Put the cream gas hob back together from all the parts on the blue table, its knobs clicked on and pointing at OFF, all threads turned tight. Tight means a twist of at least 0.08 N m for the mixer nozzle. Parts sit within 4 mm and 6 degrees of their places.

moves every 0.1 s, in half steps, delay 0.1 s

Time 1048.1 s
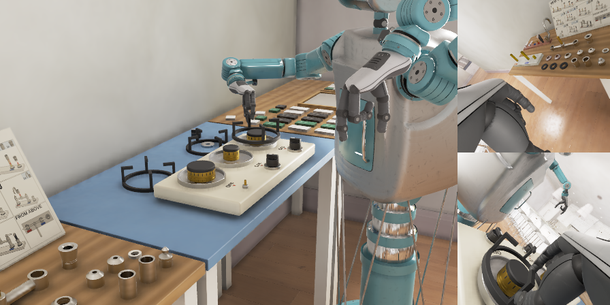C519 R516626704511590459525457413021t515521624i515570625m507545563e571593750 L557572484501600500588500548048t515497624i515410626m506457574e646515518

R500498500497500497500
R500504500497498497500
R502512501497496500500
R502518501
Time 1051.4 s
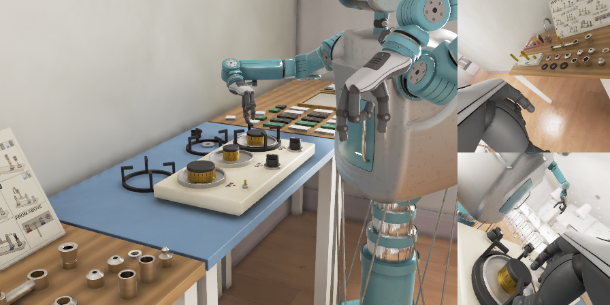C519 R516626705510590457521456413030t515516624i515578626m506544574e571594749 L557572483501600500588500548048t515497624i515410626m506457574e646515518

R476504521500542500500e537520498
R469512529502556501500e548530494
R463514534502564501500e556534491
R460516537501572498500e559534487
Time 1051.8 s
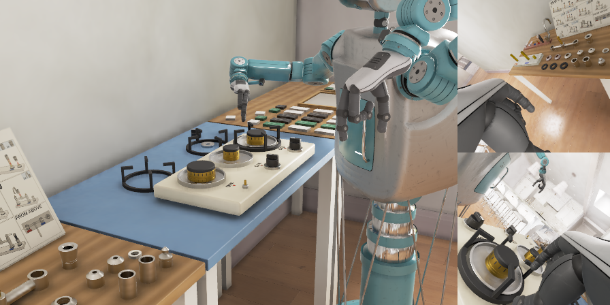C519 R510627710497590457493457410030t515516624i515578626m506544574e578597749 L557572484500600500588500548048t515497624i515410626m506457574e646515518

R457516537501574498500e561532484
R457520537503576500500e560528483
R458520535502570501500e553522485
R464520529502562501500
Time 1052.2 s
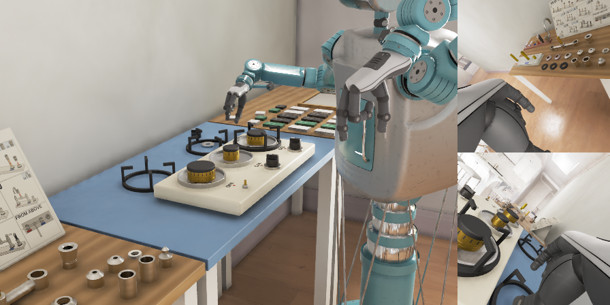C519 R500631718476591465447458426030t515516624i515578626m507544574e590603746 L557572484500600500588500548048t515497624i515410626m506457574e646515518

R470518522502550501500
R478514516500538500500
R485510511500524500500
R493506505500512500500
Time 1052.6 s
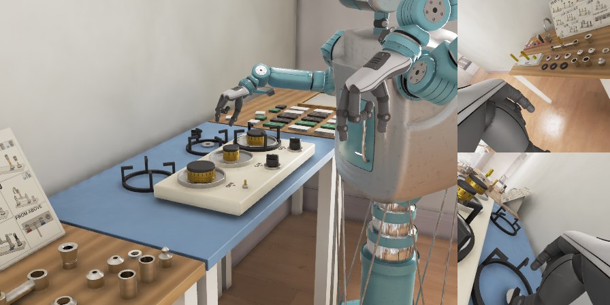C519 R494634723466591476425458448030t515516624i515578626m507544574e597606744 L557572483500600500588500548048t515497624i515410626m506457574e646515518

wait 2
R500500500
hold
R499506502503500500500
R499512502
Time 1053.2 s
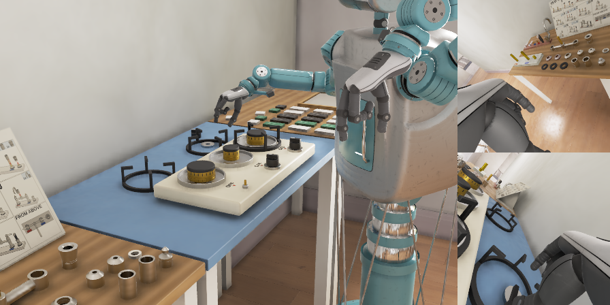C519 R494635723466591476424458450030t515516624i515578626m507544574e597606744 L557572483501600500588500548048t515497624i515410626m506457574e646515518

R500526500
R500536500501498498500
R500536500
R500530500
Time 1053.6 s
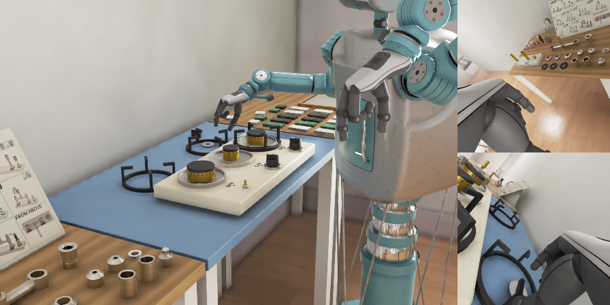C519 R493641724466591478425460448030t515516624i515578626m506544574e597608743 L557572483501600500588500548048t515497624i515410626m506457574e646515518

R500522500
R500516500
hold
R500504500
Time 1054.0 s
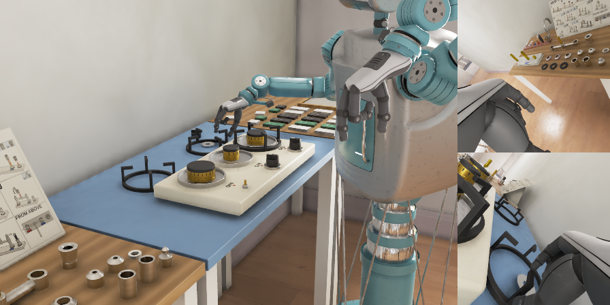C519 R493645724467592478425460448030t515516624i515578626m507544574e597609742 L557572483501600500588500548048t515497624i515410626m506457574e646515518

hold
hold
hold
hold
Re499522483
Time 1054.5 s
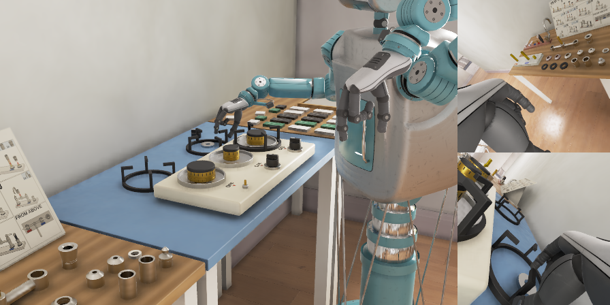C519 R493645724467592478425460448030t515516624i515578626m506544574e597610742 L557572483501600500588500548048t515497624i515410626m506457574e646515518

Re495544466
Re492550461
Rt500505500i500495500e489540467
R498500499i500494500
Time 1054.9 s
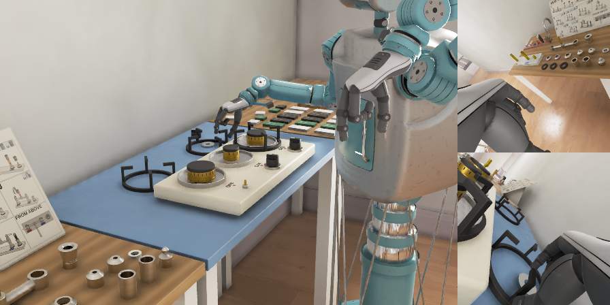C519 R493645724466591478425460448030t515516624i515578626m506544574e595617736 L557572483501600500588500548048t515497624i515410626m506457574e646515518

Rt500505500i500494500
Rt500504500i500494500
Rt500499500i500494500
Rt501502499i501496499
R500500500t501509498i502491498m500500498
Rt501515497i502487496m500500497
